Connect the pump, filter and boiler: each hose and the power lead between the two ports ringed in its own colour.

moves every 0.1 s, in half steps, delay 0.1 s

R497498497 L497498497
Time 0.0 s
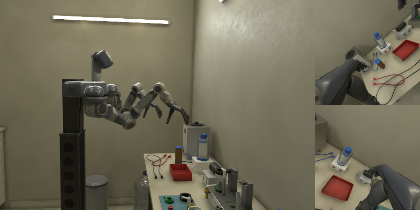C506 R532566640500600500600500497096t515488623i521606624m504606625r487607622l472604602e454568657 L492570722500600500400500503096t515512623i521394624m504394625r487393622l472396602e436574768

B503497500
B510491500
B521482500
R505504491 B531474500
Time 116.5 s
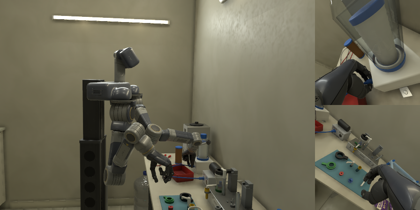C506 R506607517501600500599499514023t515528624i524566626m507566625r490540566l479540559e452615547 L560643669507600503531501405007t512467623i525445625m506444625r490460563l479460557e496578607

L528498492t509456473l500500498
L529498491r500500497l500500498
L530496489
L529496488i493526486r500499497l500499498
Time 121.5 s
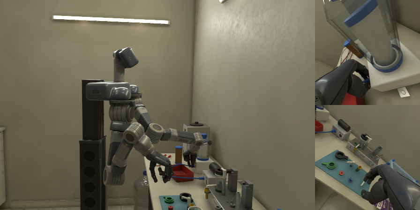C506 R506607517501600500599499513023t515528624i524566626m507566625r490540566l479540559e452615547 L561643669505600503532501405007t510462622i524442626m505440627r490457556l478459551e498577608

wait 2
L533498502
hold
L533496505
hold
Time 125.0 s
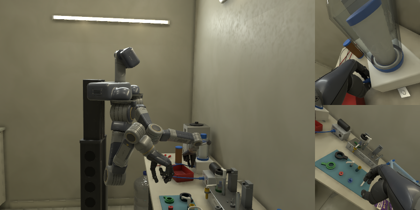C506 R507607517501600500599499513023t515528624i524566626m507566625r490540566l479540559e452615547 L561643669508600503530501405006t511464622i525443627m505441627r490457556l478459551e496577607

Lt511456474i491529486m499530482
Lt509465483i493523490m499522487r500501502l500501501
L504502498t505489496i497503497m500506494r500501503l500501503
L503502500t504506501i498491499m500494498r500502508l500501505
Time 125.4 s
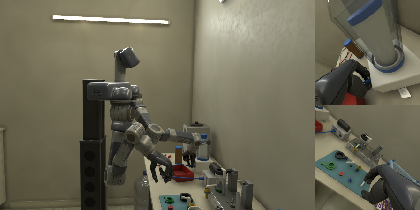C506 R507607517501600500599499513023t515528624i524566626m507566625r490540566l479540559e452615547 L560643670508600503530501405007t511465623i527444627m506442627r490458557l478459552e496577607

Lt504508501i498488499m500492498r500501505l501501504
L500500503t504510502i499490498m500493499
L496498505i499495499r500500502l500500502
L493498502t500502500i499500499m500499500l500500502
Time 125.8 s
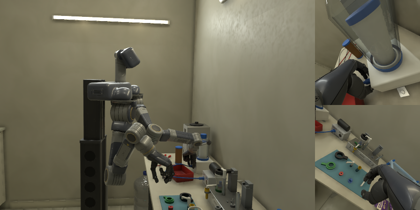C506 R507607517500600500599500513023t515528624i524566626m507566625r490540566l479540559e452615547 L561643669508600503529500404025t515473624i524433625m506433625r490459563l479460556e495577607

L492498501t499499500i499502500m500501500r500500502
L490498499r500500502l500500502
L490498499
Lt500499500
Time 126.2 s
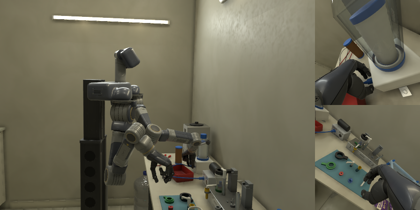C506 R507607517501600500599499513023t515528624i524566626m507566625r490540566l479540559e452615547 L559643669508600503529500404024t515473625i523434625m506434625r490459565l478460559e494578606

Ll501501501
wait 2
L499498502t500495500i500503500m500504500
L500496500
Lt500495500i500503500m500504500
Lt500495500i500503500m500505500
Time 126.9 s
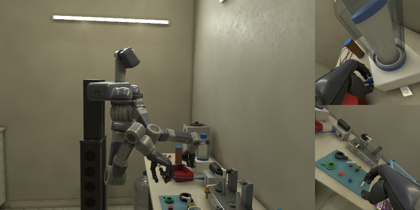C506 R507607517501600500599499513023t515528624i524566626m507566625r490540566l479540559e452615547 L559643669508600503529500404017t515468625i523437625m506437625r490459566l479461560e494577606

Lt500495500i500503500
Lt500500499i500503500m500505500
Lt500501500i500504501m500499500
L500500503i500504500
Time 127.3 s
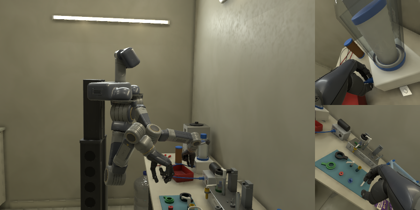C506 R507607517501600500599499513023t515528624i524566626m507566625r490540566l479540559e452615547 L559642669508600503529500404012t515467625i523439625m506440626r490459566l479461560e494577606

L504500501i500503500
L510498498t502480493i499508496m499511496r500500499l500500499
L513498498t505463482i497517492m499520491r500500497l500500497
L513500498t508453470i495525487m498526485l501500497
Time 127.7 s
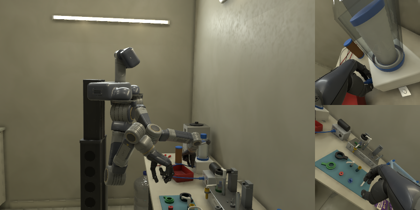C506 R507607517501600500599499513023t515528624i524566626m507566625r490540566l479540559e452615547 L560642669508600503530500404010t514465624i524441625m506440625r490459565l479461559e495577606

L518498497498500499500t508455472r500500497
L522498495i495524488r500500497l501499497
L524498494m497527485
L525498492t509456471i495523488m498526485r500500497
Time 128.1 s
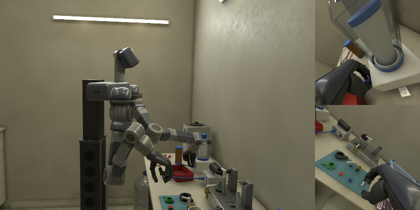C506 R506607517501600500599499514023t515528624i524566626m507566625r490540566l479540559e452615547 L561642669506600503531501405007t513463623i524442625m507439625r490459561l479461555e497577607

L523498491r500500497l500500498
L523498488
Lt510458472i497525488r500499497l500500498
hold
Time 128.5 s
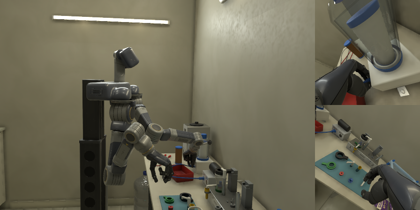C506 R506607517501600500599499514023t515528624i524566626m507566625r490540566l479540559e452615547 L561642668506600503532501405007t512461622i521440625m505438626r490459559l479460553e497577607

hold
L523500491r499499499l500499499
L526502491
L528504489
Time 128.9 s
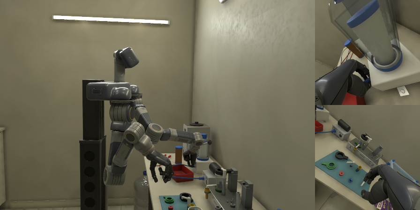C506 R506607517501600500599499513023t515528624i524566626m507566625r490540566l479540559e452615547 L561642668506600503532501405007t513461622i525440625m505438626r490458557l479460552e497577607

L530506489
Lt509459473r500499499l500499499
hold
hold
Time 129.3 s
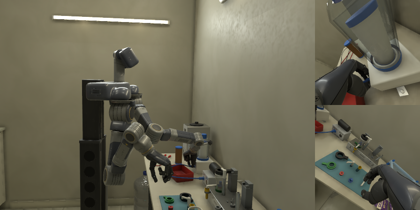C506 R506606517501600500599499513023t515528624i524566626m507566625r490540566l479540559e452615547 L562643668506600503532501405007t513460622i525439626m505437627r490458556l478459551e498577608

hold
L512502492
L504502495
L498502499t509459473i494527487m499530483
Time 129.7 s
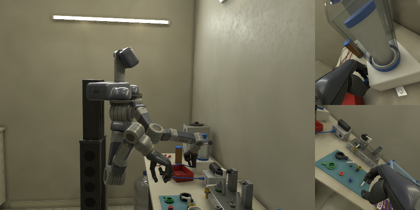C506 R506607517501600500599499513023t515528624i524566626m507566625r490540566l479540559e452615547 L562643668507600503531501405006t513460622i525440626m505438627r490457556l478458551e497578607

L496502499e494496492
L496502499
hold
hold
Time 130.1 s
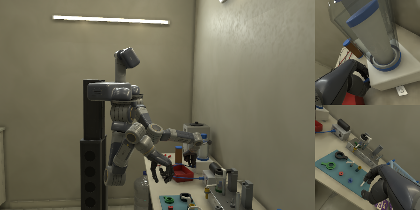C506 R507607517501600500599499513023t515528624i524566626m507566625r490540566l479540559e452615546 L562643668508600503530500405007t514461622i524440626m506438627r490457556l478458551e496577606

L500502500t507461477i495525489m498527485r500500501l500500501
L500500500t504479491i497513495m499515492r500501504
L500500500t501503500i499499499m500500497r500502509l501502505
Lt501512502i500494500m500495499r500501506l501503507
Lt501513502i500494500m500495499r500501503
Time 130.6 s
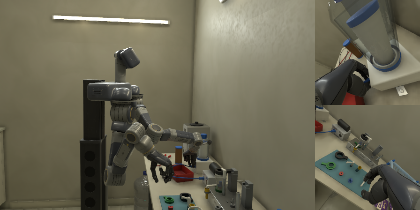C506 R507607517501600500599499513023t515528624i524566626m507566625r490540566l479540559e452615546 L562643668508600502530500405010t514463623i524438625m506437626r490459561l478459554e496577606

L497496500t501513502i500494500m500496499r500500502l500501504
L488480505t500504501i500498500r500500502
L475462510501496498500m501500500r500500502l500500502
L455452525503492497500t500498500i500501500m500501501r500500502
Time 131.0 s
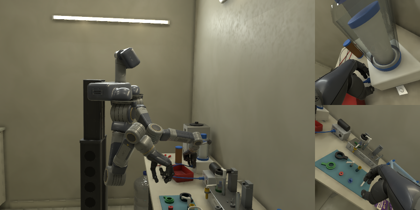C506 R507607517501600500599499513023t515528624i524566626m507566625r490540566l479540559e452615546 L561641668508600502530500404028t515475625i524432625m506432625r490459564l478461559e495576606

L441448541503492497500r500501501e474486481
L431454559504488495500e478490486
L425466572505486494500e482500493
L424478579504484493500
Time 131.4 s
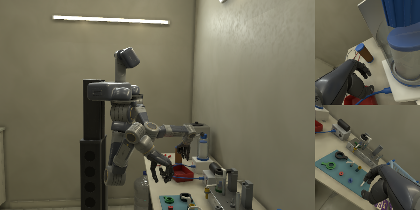C506 R507607517501600500599499513023t515528624i524566626m507566625r490540566l479540559e452615547 L547630678511599506538501407025t515474625i524433625m506433626r490460566l478461560e489574601

L425484584504480493500
L427488588504478493500
L429494589502476494500e531512522
L437502591502472494500e551510533
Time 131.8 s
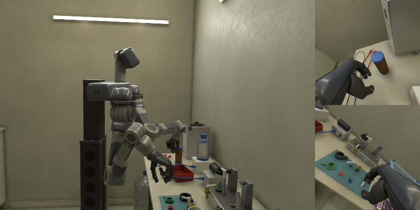C506 R507607517501600500599499513023t515528624i524566626m507566625r490540566l479540559e452615546 L533626694515598510549501413025t515474625i524433625m506433626r490460566l478461560e490577603

L449508596501468496500e569514549
L467514603498468496500e585516570
L482520606497468497500e590514588
L495524607497470500500e585512600
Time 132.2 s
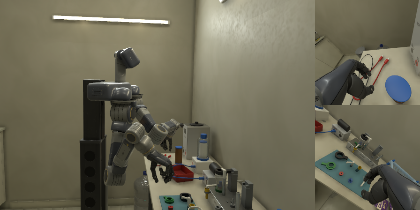C506 R507607517501600500599499513023t515528624i524566626m507566625r490540566l479540559e452615547 L521628718516598514570498428025t515474625i524433625m506433626r490460566l478461560e509580619

L505526605499472502500e575508606
L511528594499476502500e557504602
L517530578498480499500e541502591
L520532557498486499500e525504569
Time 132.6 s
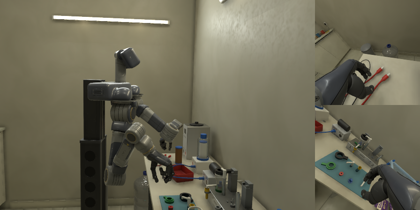C506 R507607517501600500599499513023t515528624i524566626m507566625r490540566l479540559e452615547 L523635739512598514583498444025t515474625i524433625m506433626r490460566l478461560e523581642

L518530537500490500500e514504549
L516524519
L512516508500498500500
L506508502
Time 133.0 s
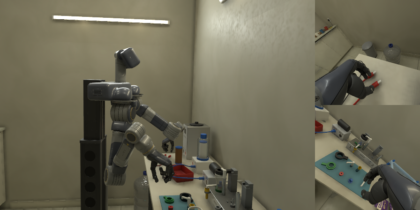C506 R507607517501600500599499513023t515528624i524566626m507566625r490540566l479540559e452615546 L527641747511598514586498449025t515474625i524433625m506433626r490460566l478461560e524582650

hold
L497500500501500498500
hold
L498500499
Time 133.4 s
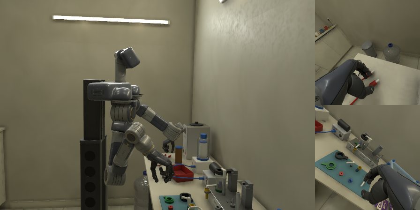C506 R507607517501600500599499513023t515528624i524566626m507566625r490540566l479540559e452615546 L527642747511598514586497449025t515474625i524433625m506433626r490460566l478461560e524582650

L500508500501500498500
L500520500501502498500
L498528499501502498500
L498532499
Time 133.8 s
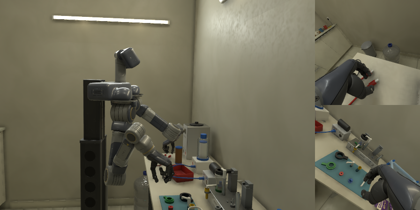C506 R507607517501600500599499513023t515528624i524566626m507566625r490540566l479540559e452615546 L527644747512598515586497449025t515474625i524433625m506433626r490460566l478461560e523583650

L498530499501500498500
L497524500
L499518502
L497516500
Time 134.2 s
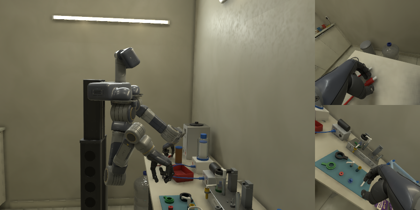C506 R507607517501600500599499513023t515528624i524566626m507566625r490540566l479540559e452615546 L527650747513598516586498449024t515474625i524433625m506436625r490460566l478461560e521586650

hold
L498508499m500496502
Lm500495502
Lm500494503
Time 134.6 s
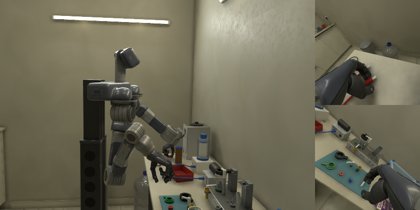C506 R507607517501600500599499513023t515528624i524566626m507566625r490540566l479540559e452615546 L527651747513598517586498449024t515473625i524433625m506437623r490460566l478461560e521587650

Lt500495500i500504500m500499503
L497504497t500494500i500505500m500501502
L495502496t500494500i500505500m500502502
L498506496t500494500i500506500m500503501
L500508497t500494500i500506500m500503501
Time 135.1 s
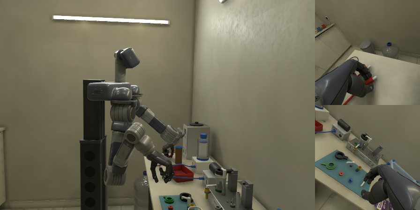C506 R507607517501600500599499513023t515528624i524566626m507566625r490540566l479540559e452615546 L527651747513598516586498449015t515468625i524438626m506439624r490460566l478461560e521587650

L500508497t500499500i500501500m500504501
Lt500493498i499504499m500501500
L500504497t501482494i498508497m499505498r500499498l501499498
L501496498t503472488i497513495m499509495r500500497e507492498
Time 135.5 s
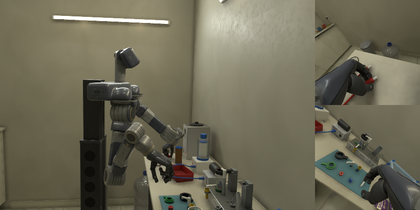C506 R507607517501600500599499513023t515528624i524566626m507566625r490540566l479540559e452615546 L527651747512598517586498449013t515468625i524440626m507441625r490460566l478461560e521587650

L500482500t503470487i497515494m499511495l501499497e508486497
L498470499i497516494m499512494r500500497l501500497e508486494
L498468499t502479492i498512496m500509496r500500497
L497472500t503480493l500500498
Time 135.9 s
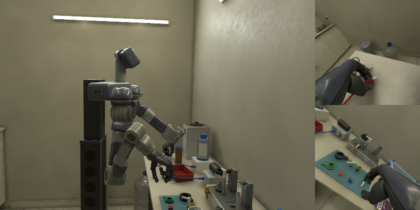C506 R507607517500600500599500513023t515528624i524566626m507566625r490540566l479540559e452615546 L527648746513598516586497449010t515465624i523440626m506440625r490460563l479460557e522585649

Lr500500497l500500498
Ll500500498
L497500500
Lr500499498l500499498
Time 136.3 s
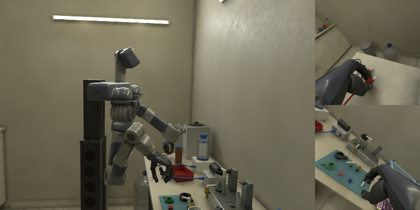C506 R507607517501600500599499513023t515528624i524566626m507566625r490540566l479540559e452615546 L527644746513598516586497449010t515465625i523440626m507440625r490460559l479460554e523584648

L498496499
L498478496
L497458492500502500500i499511496r500499498l500499498
L497436482502508501500e506476471
